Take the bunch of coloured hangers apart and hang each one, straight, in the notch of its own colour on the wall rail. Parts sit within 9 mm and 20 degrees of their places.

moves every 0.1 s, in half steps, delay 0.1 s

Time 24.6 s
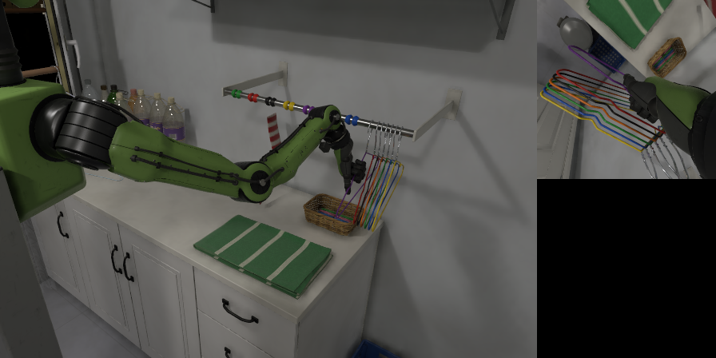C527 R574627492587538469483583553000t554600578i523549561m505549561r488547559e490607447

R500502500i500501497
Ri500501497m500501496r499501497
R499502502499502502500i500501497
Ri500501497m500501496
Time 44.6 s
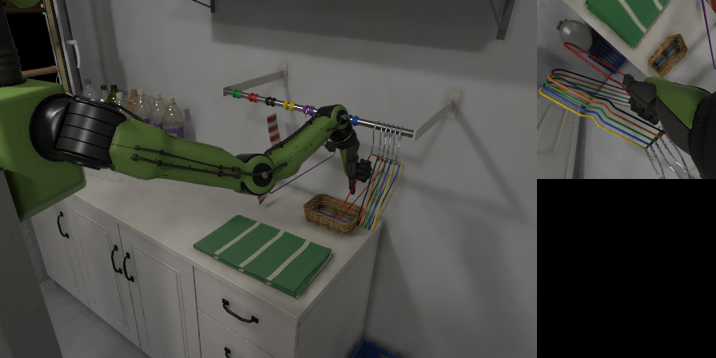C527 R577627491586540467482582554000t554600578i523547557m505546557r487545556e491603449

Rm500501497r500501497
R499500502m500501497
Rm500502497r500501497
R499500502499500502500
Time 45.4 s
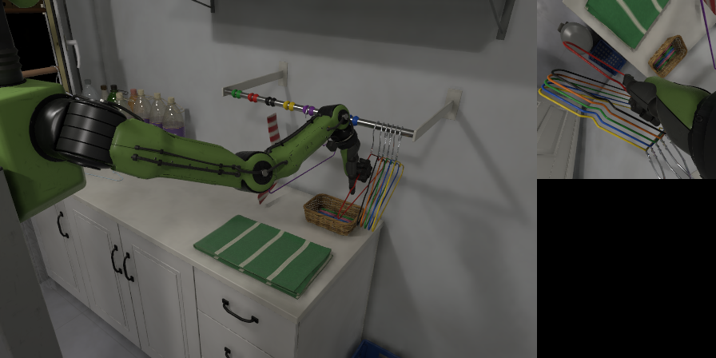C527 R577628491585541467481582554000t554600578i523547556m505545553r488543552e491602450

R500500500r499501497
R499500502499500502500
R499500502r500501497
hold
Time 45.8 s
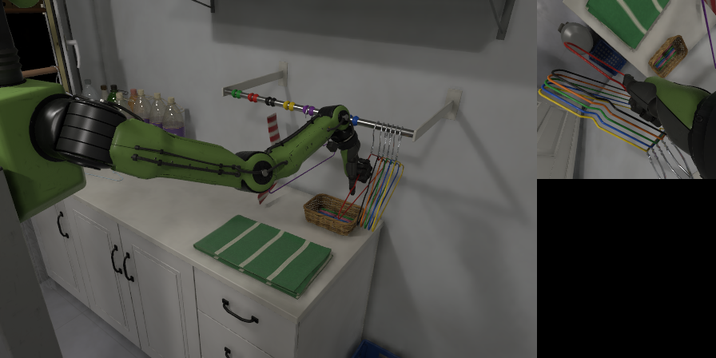C527 R578628491585542467480582554000t554600578i523547556m505545553r487543549e491601450

Rr500502497
hold
hold
R497496501
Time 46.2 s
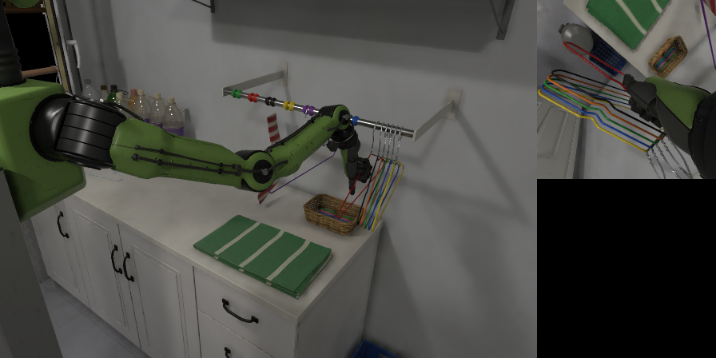C527 R577628491585542467480582554000t554600578i523547556m505545553r488542547e491601450

R495490502499500502500r500502499
R489488507501502503500
R483490511503502503500
R477494517503502503500
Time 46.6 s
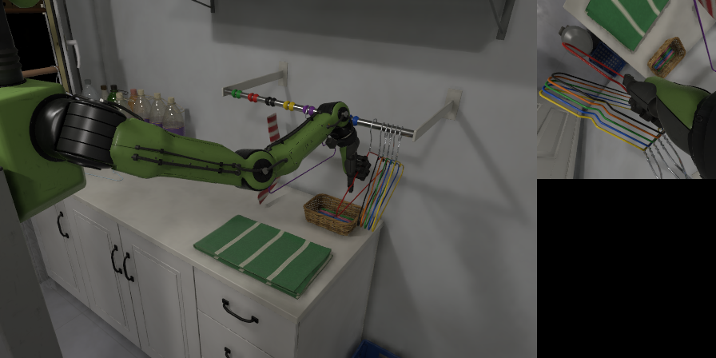C527 R576627492584543467479581554000t554600578i523546556m505545553r488542547e491601451

R474498521503502503500
R471494522503502503500
R470488519503502503500
R478482509503502503500
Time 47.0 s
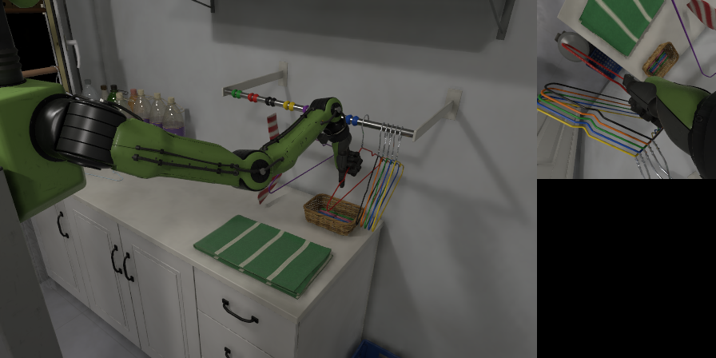C527 R570626497582546467478579557000t554600578i523546556m505545553r488542547e490602452

R486480497
R493476491498502499500
R492478487499502497500
R487482483499502497500
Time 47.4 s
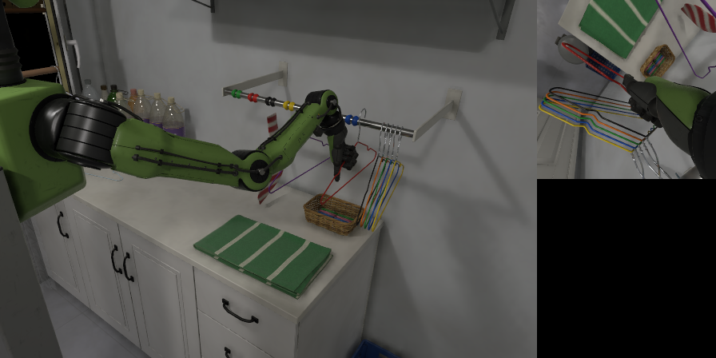C527 R567621496582547466478579557000t554600578i523546556m505545553r488542547e489602453

R484486480497502497500
R481488476497504497500
R478492471498504495500
R478496473498504495500
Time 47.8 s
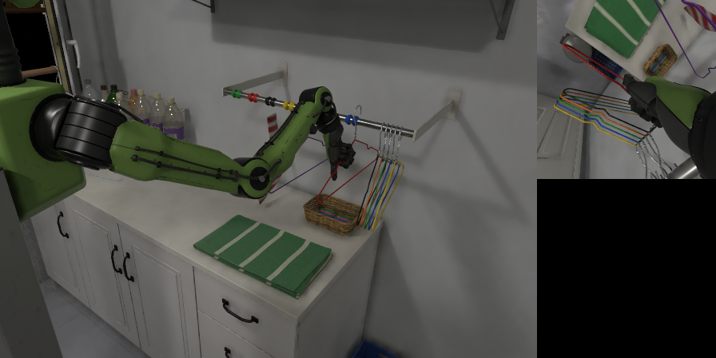C527 R563618492582544463482581556000t554600578i523546556m505545553r488542547e489605449

R480498478499506497500
R488500487501504498500
hold
R500500500
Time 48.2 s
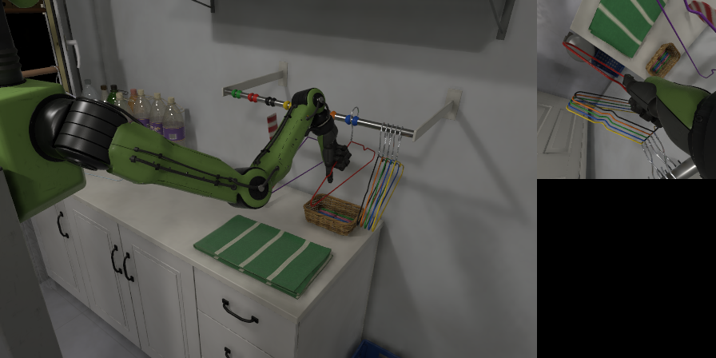C527 R560618488582541461485582556000t554600578i523546556m505545553r488542547e489610445

hold
hold
hold
R500498500
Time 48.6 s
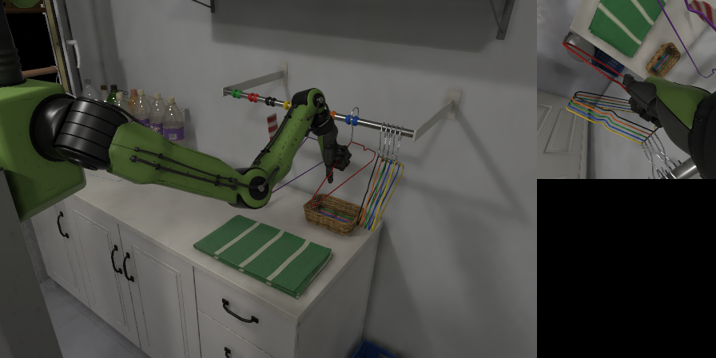C527 R560618488582541461485582556000t554600578i523546556m505545553r488542547e489610445

hold
hold
R500500500
hold
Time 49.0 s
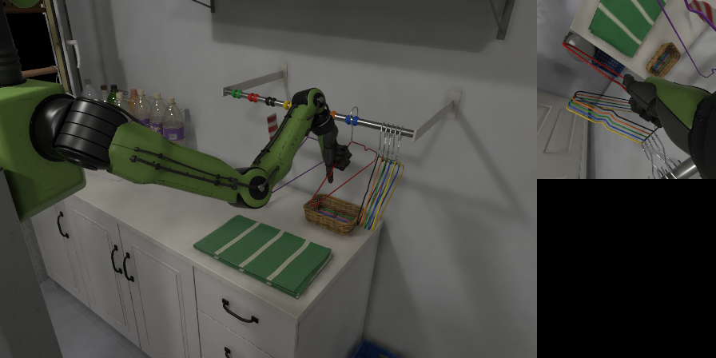C527 R560618488582541461485582556000t554600578i523546556m505545553r488542547e489609445

hold
R495506502
R489516502
R480528504501500498500
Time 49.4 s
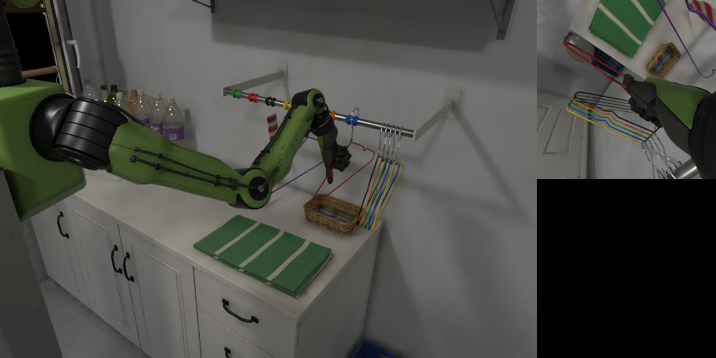C527 R560619488582541461485582556000t554600578i523546556m505545553r488542547e489610445

R473538503
R463552502503498497500
R454564499503498497500
R443572495503496499500
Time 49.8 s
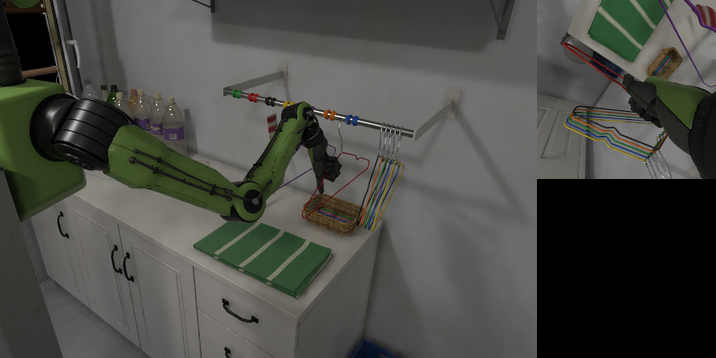C527 R553628488583540462486581557000t554600578i523546556m505545553r488542547e486617441

R436574490504496499500
R429574486504496499500
R422570479506496502500
R417566475505496504500
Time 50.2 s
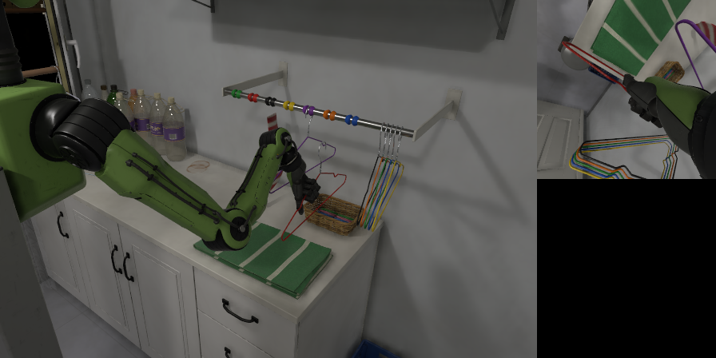C527 R539644486585541466485579559000t554600578i523546556m505545553r488542547e478629432

R416562475504494506500
R414558474506494508500
R412554473506494508500
R409552477507494511500
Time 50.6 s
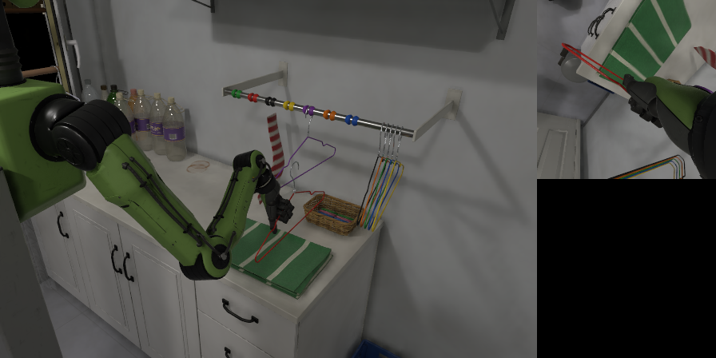C527 R521658480584546472479576561000t554600578i523546556m505545553r488542547e468639419

R407548487508492513500
R408536508512490515500
R414520534514488515500
R435500566514490515500
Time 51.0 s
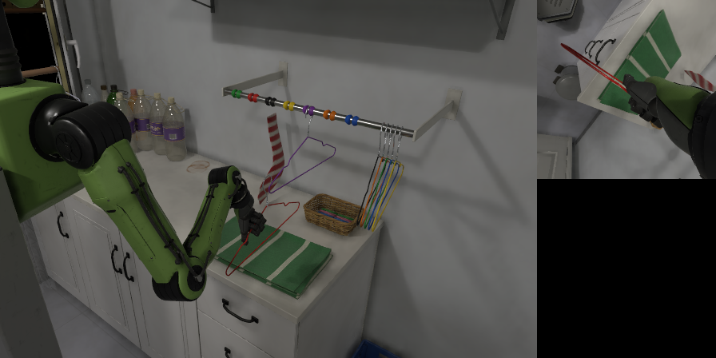C527 R501667479581556481468569565000t554600578i523546556m505545553r488542547e455646411

R456480589512492515500
R473468601511492512500
R482464602509492512500
R485460598509494510500
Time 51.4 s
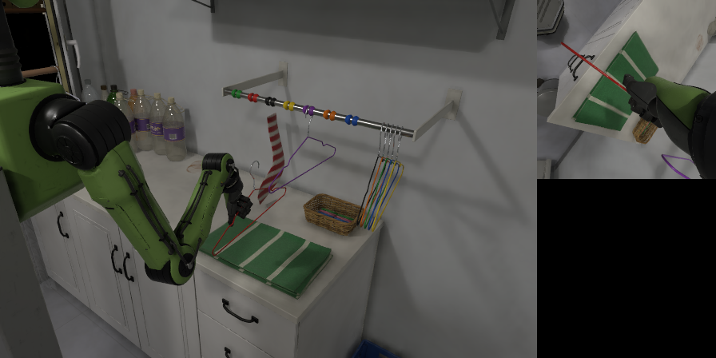C527 R492663498576565492457559568000t554600578i523546556m505545553r488542547e447647425

R485456597509494510500
R485452597510494508500
R486450595510494508500
R485446592510494508500
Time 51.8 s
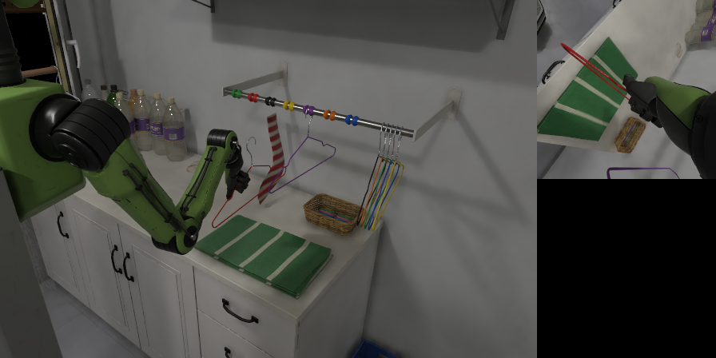C527 R489653520571570499450551570000t554600578i523546556m505545553r488542547e446642446

R484442590508494507500
R484440581508496507500
R484438575508496507500
R485440569507496505500
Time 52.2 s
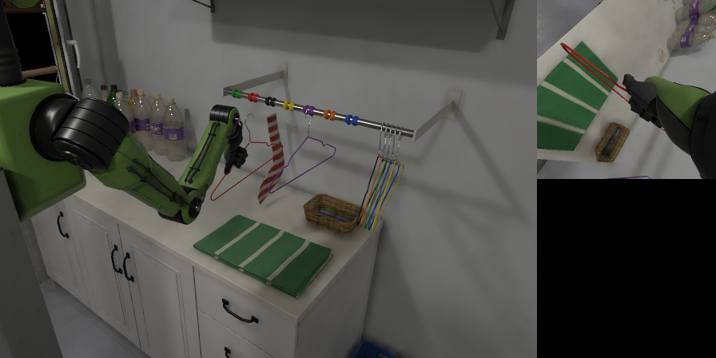C527 R487641538567574506445545571000t554600578i523546556m505545553r488542547e446632463

R483442560507498505500
R485450548505498504500
R487460538503498503500
R491472526
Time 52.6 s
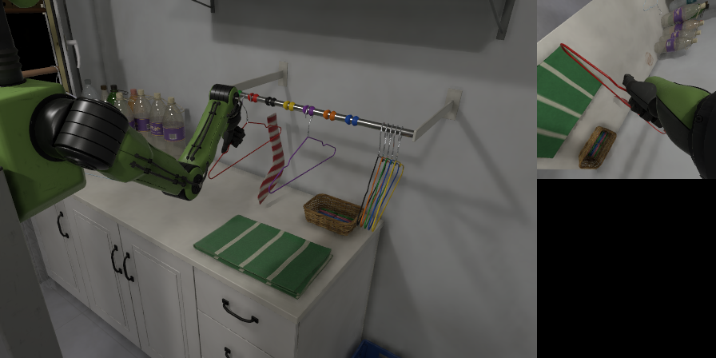C527 R484629551565576510442540571000t554600578i523546556m505545553r488542547e446621475

R494480517504500501500
R495490507
R497496501
hold
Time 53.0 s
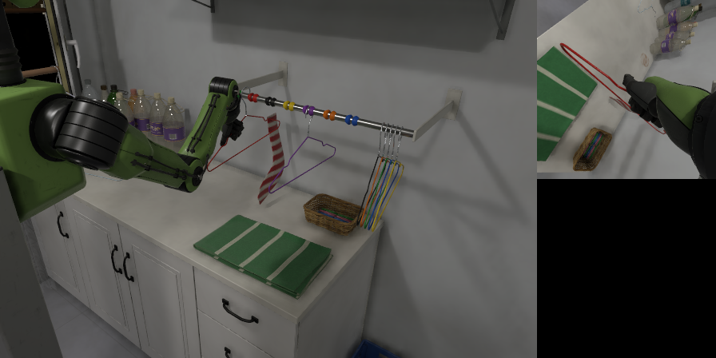C527 R483626554564576511442539572000t554600578i523546556m505545553r488542547e446617478

hold
R504496508496498499500
R510492514492496499500
R516490522487498502500
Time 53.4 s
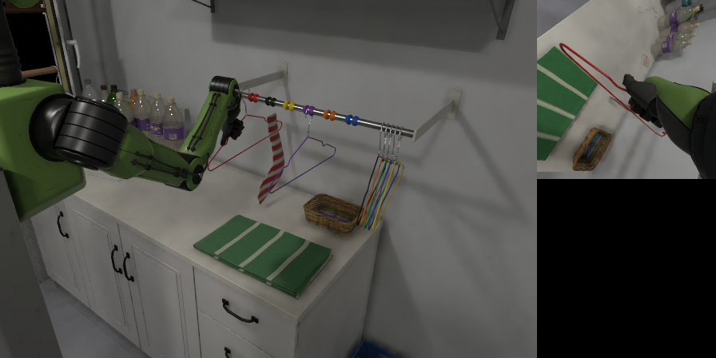C527 R483625555564576510441540570000t554600578i523546556m505545553r488542547e446616479

R519494526483500505500
R517502523488502504500
R511514517
R507522511498500499500
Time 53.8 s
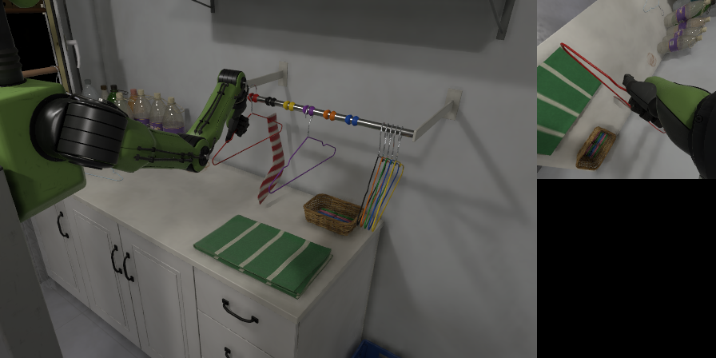C527 R487625559562578502440546566000t554600578i523546556m505545553r488542547e450606484

R504524508
R502524505
R499526504
R499522502
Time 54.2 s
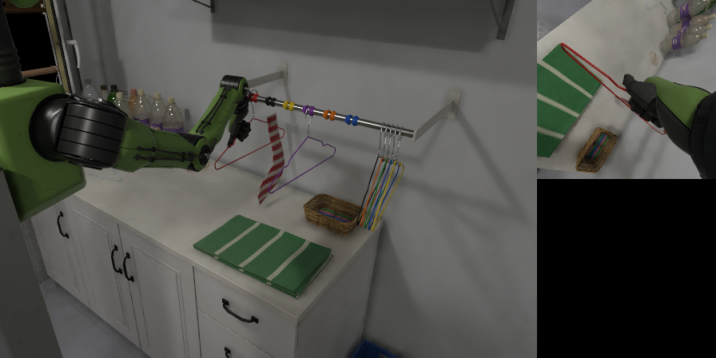C527 R488631561562578502440546566000t554600578i523546556m505545553r488542547e450605484

R497516501
hold
hold
hold
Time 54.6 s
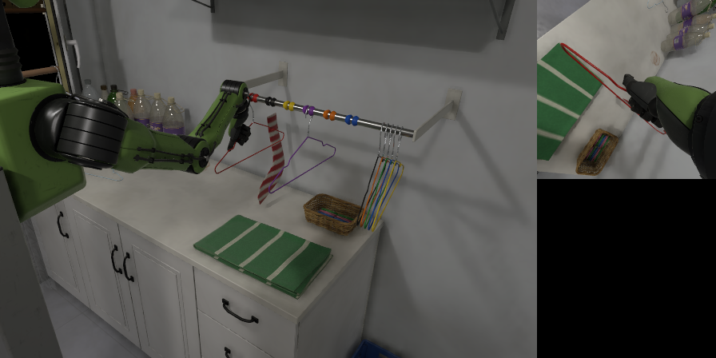C527 R488634561562578502440546566000t554600578i523546556m505545553r488542547e450606484

R501496498497500501500t501500500i500500501m500500501r500499502
R502494494t504499501i499500520m500499522r501497522
R501490492t506498501i500518542m500517547r500511545
R499490491t506498502i501532543m500538552r499537553
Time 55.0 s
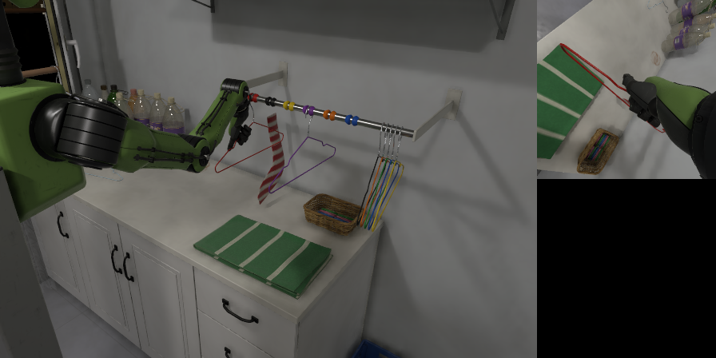C527 R488633560562578501440547565000t557599578i522544568m505542567r489538560e450606484

R500488494t506497501m500534532
R498486495t505498501i500516508m500520511r499524511
R493480495i500508502m500511502r500510502
R487474495m500507501
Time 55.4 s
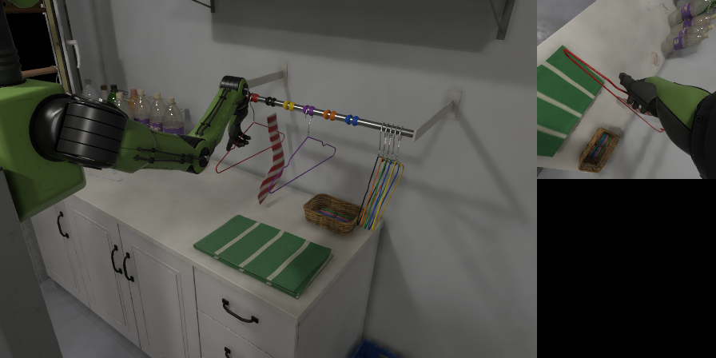C527 R488630559562578501440547565000t564596580i523576604m505578610r487575604e450606484

R480472497504500501500
R477472500509498499500
R477470494518496496500
R479464482527496490500
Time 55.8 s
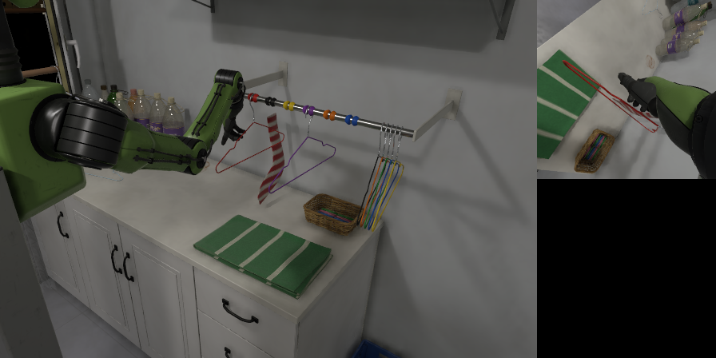C527 R483624559562578506439543567000t565596580i523580605m505584611r487578606e448607484

R481464470529494489500
R485466465525496488500
R493478477515498493500
hold
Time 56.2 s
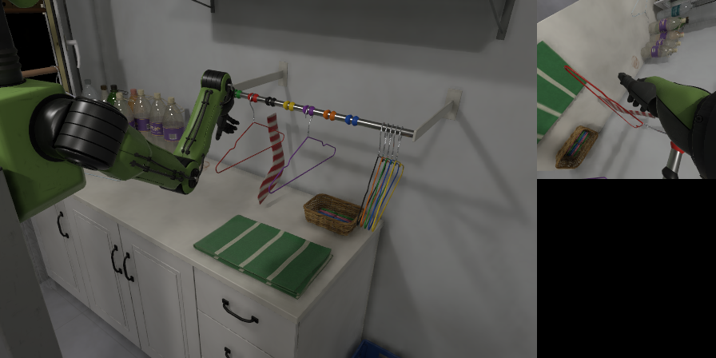C527 R479616553568570523440534573000t565596580i523580605m505584611r487579606e443618478

hold
R501502503
hold
hold
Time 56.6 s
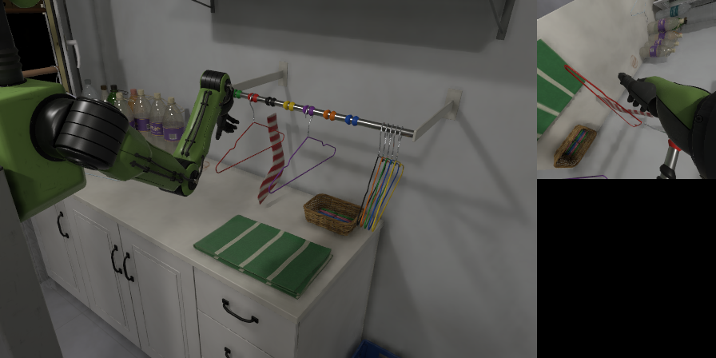C527 R480616553568570524440534573000t565596580i523580605m505584611r487579606e443619477

R512498489501502496500i499481487m500478485r501480486
R526496481502504494500i500494496m500494495r500494495
R540496470501506490500t499500500i500496498m500495498r500496498
R552494459501506485500i500496497m500496497r500496497
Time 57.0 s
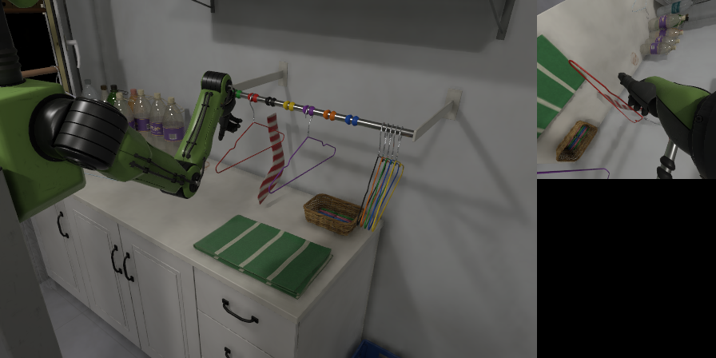C527 R483615550570567523443535574000t565596580i522569598m505572604r488568599e444620476

R566492445500508481500t498501500i500495496m500494496r500495497
R575490437501510479500t496502499i500494496m500494495r500495496
R581490433499512478500i500495495m500494495r500495496
R583490432495512477500t497501499i500495495m500494495r500495496
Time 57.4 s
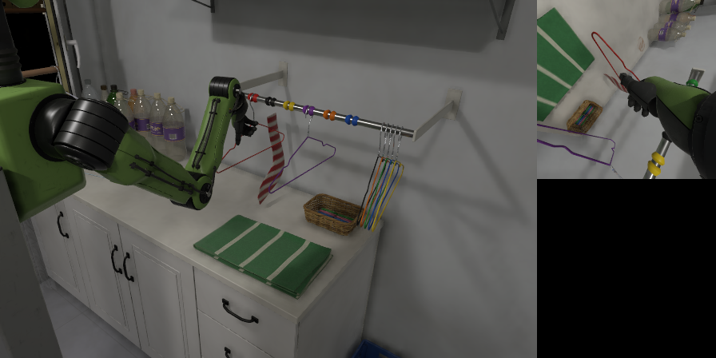C527 R498613538580557519453541578000t561597579i522564595m505566599r488563595e452624469

R583492432493512478500t496502499r500497497
R583492433490512480500t495502499i500497497m500497496r500497497
R584496434486512480500i500497497m500497497
R586500435483512481500m500498497r500498498
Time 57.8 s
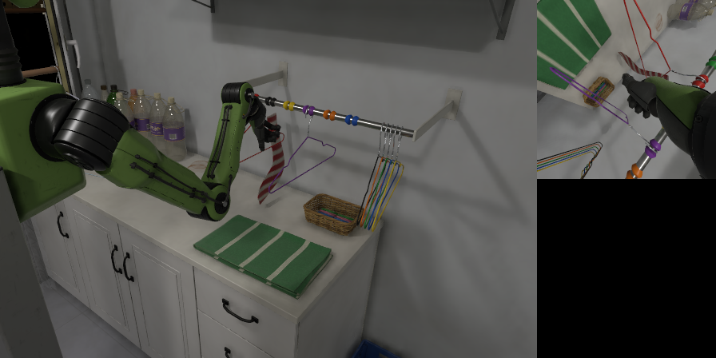C527 R516611524589544508467553578000t556599578i522559589m505560593r488557590e464626458

R586504437483512483500t499500500i500498498m500498497r500498498
R587508439482512485500t499500500i500499498
R589512440479512488500t509496502i500500499m500500499r500498497
R588516442477514492500t508497502
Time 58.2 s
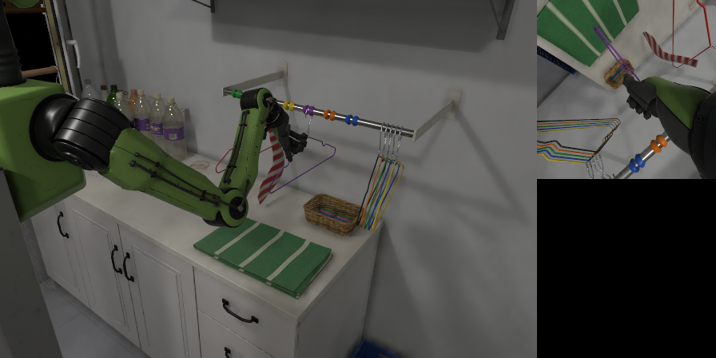C527 R535612510594533495481566573000t555600578i522557586m505558590r488555588e476624448

R589518444479514493500t508497501
R589520446481512493500
R588522448482510496500
R586522447485510495500
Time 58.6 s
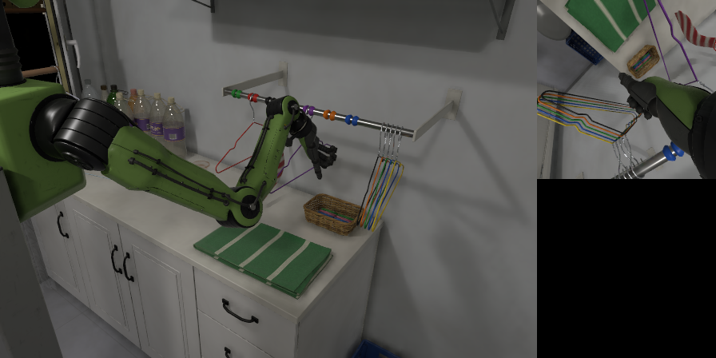C527 R555616497595527481490577563000t564596580i522557586m505558590r488554586e484619440

R575518454487508495500
R561516460489506496500
R544510471493504495500
R531508479
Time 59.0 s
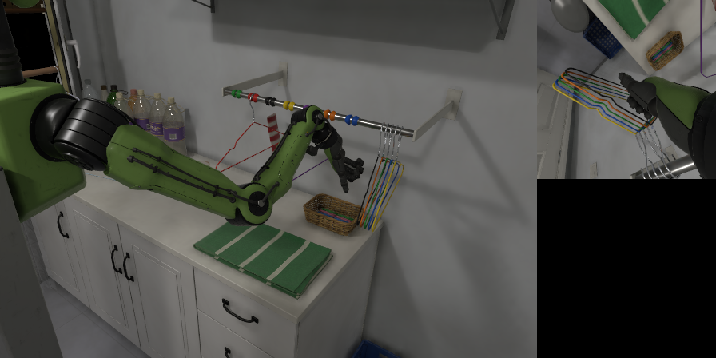C527 R570619487594522474496583556000t564596580i522557586m505558590r488554586e489615436

R514504490498502499500
hold
hold
hold
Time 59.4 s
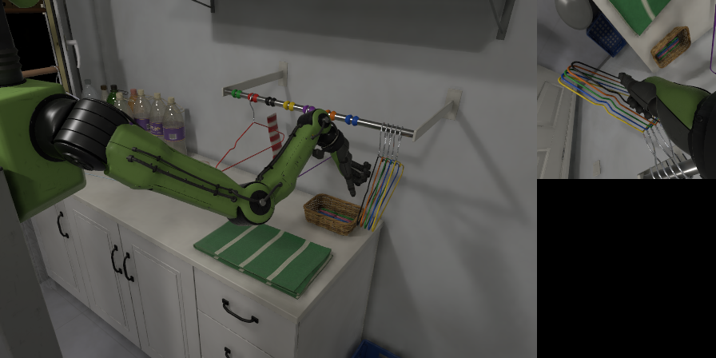C527 R573620485594521473497584555000t564596580i522557586m505558590r488554586e491614434

hold
R500500500
R502504501
R505512504497498501500
R509522510496498505500
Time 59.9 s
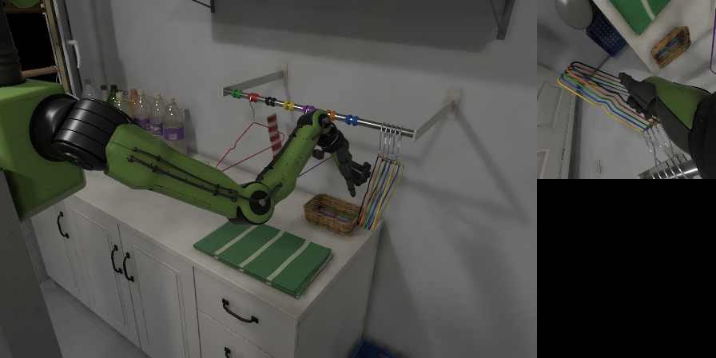C527 R574621485594521473497584555000t564596580i522557586m505558590r488554586e490614434

R514532513498498506500
R517534512501498504500
R518530508
R518520502
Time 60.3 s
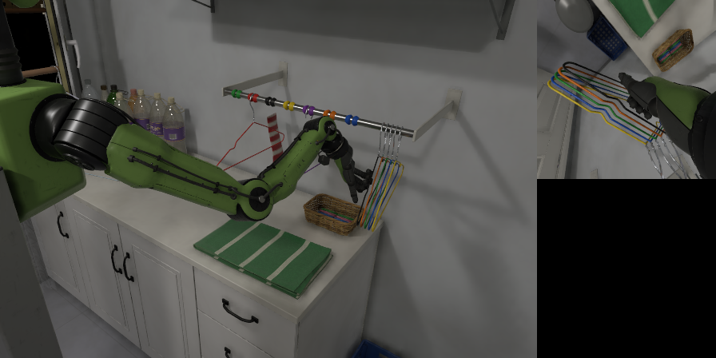C527 R577627487593524474493584554000t564596580i522557586m505558590r488554586e490613437

R518510498
R515498495498500499500
R508490494
R503484497
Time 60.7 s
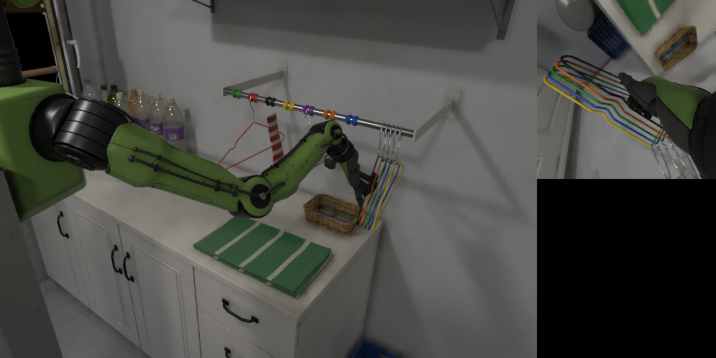C527 R581629487593524474493584553000t564596580i522557586m505558590r488554586e491612438

R500482500
R497480501
R496480501502502501500
R491482501503504503500
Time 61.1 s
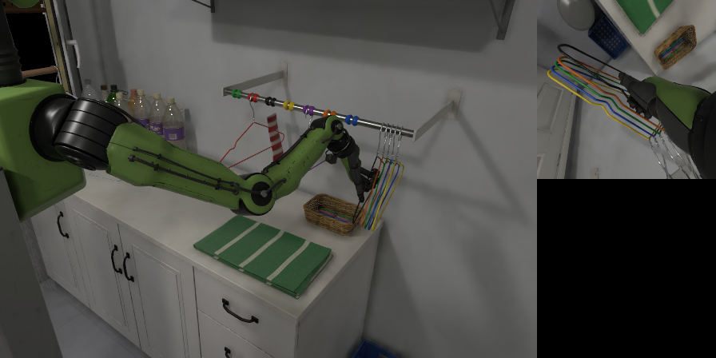C527 R581625487593524474493584553000t564596580i522557586m505558590r488554586e491610439

R486486504502506505500
R485488507504506506500
R487492506502506505500
R492496504501504504500
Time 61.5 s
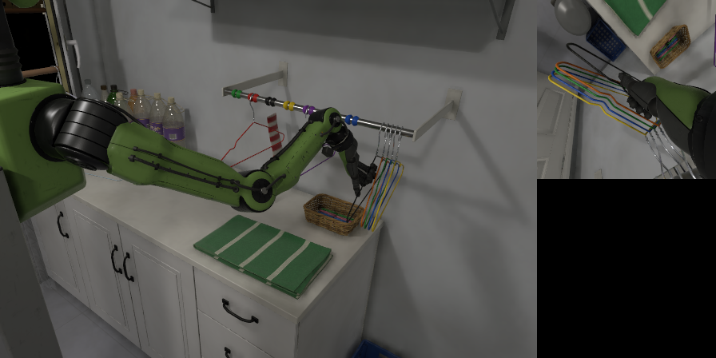C527 R578622487591528470493583556000t564596580i522557586m505558590r488554586e491609441

hold
hold
hold
hold
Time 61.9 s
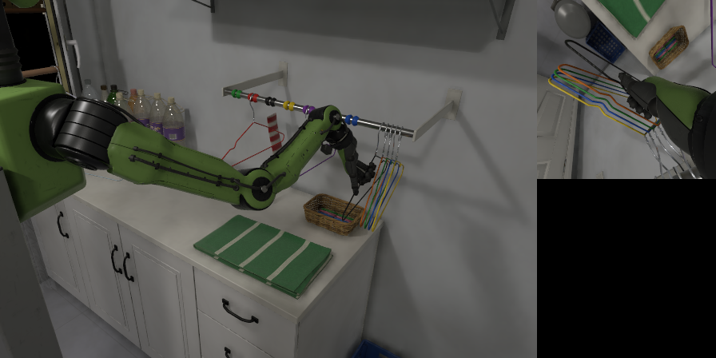C527 R577622488591529470492583556000t564596580i522557586m505558590r488554586e491609442

R498498499
hold
hold
hold
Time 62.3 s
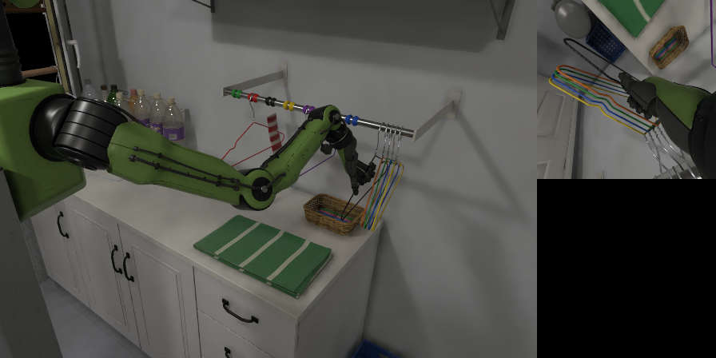C527 R577622488591529469492583556000t564596580i522557586m505558590r488554586e491609441

hold
R502504501499500502500i500495489m500494488r500495489
R504506501
R505506504499502504500i500495489m500494488r500495488
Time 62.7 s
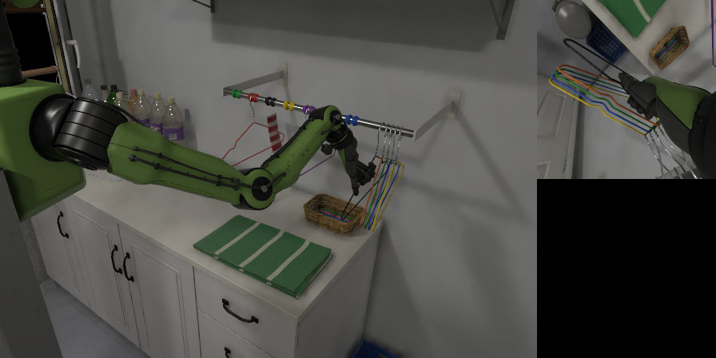C527 R578623487590530469491583555000t564596580i522554580m505554583r488551579e491608442

R505506504500502506500i500495490m500495489r500495488
R505506504500502506500i500500499m500500499r501500500
R505508504498500506500t499500500i500500499m500500499r500500499
R503506503499500504500t498500500i500500499m500500499r500500499
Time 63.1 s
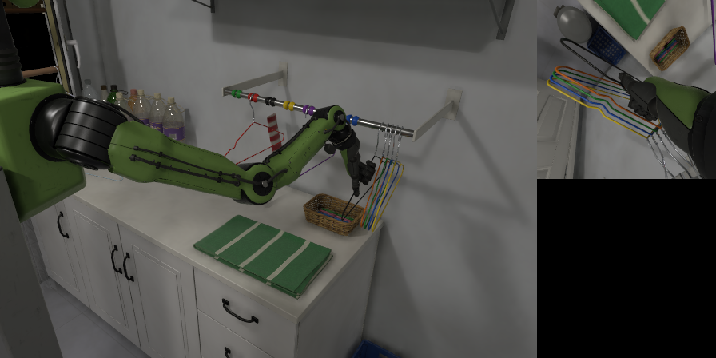C527 R579624488589533468489583555000t564596579i522550571m505550574r489547571e492606444

R501506503501502504500t497501500i500500498m500500498r499500498
Rt495502499i500500498m500500497r500500498
R501500503499500502500t494503499i500500498m500500497r500500498
R502502501t495502499i500500497m500500496r500500497
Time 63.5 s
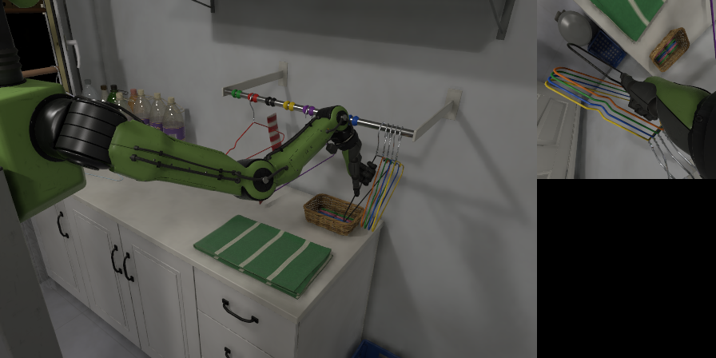C527 R579625488588536467487582555000t560598579i522550569m505550571r488547568e492605446

R502502501499500502500t496501499i500500497m500500496r500500497
Ri500500497m500500497r500500497
R499502502t498501500i500500497m500500497r500500497
R499502502499500502500i500500497m500500497r500500497
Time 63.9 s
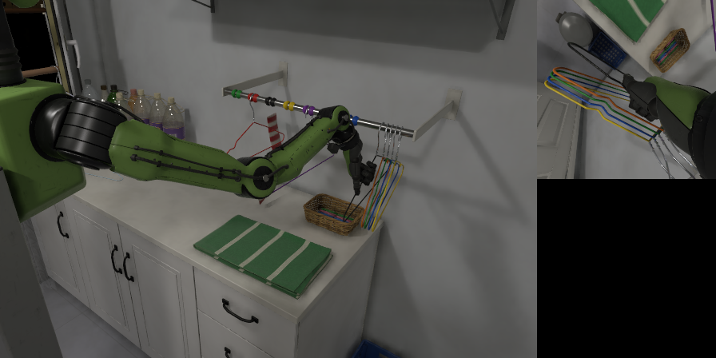C527 R580626488587536467486583555000t555599578i522550565m505550567r488547564e492604446

Ri500500497m500500497r500500497
R500500500i501500497m500501497r500500497
R500502500m500501497
R500502500499500502500i500501497m500501497r500501498
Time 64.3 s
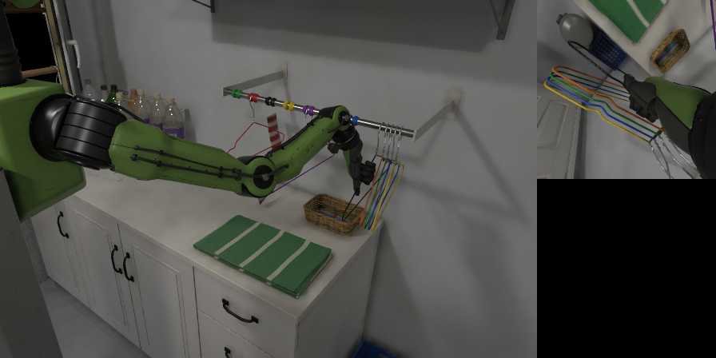C527 R580626489587537467485583555000t554600578i523550562m505550564r488547561e492603447

R499502502i500501497m500501497r500501497
Rm500501496
R499502502499502502500i500501497
Ri500501497m500501496r499501497
